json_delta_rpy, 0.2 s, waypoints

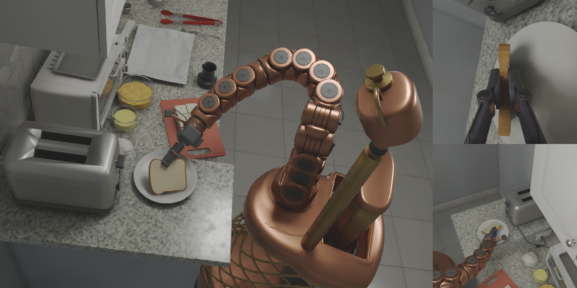R 469 214 66, 28 87 -40, 37 -48 -80, 8. Camera 221 988 1208, 9 -62 -78, -93 -33 16

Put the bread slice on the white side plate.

{"arm": {"position": {"x": 6.9, "y": -10.0, "z": -18.2}, "rotation": {"roll": 1.9, "pitch": 1.8, "yaw": 0.0}}}
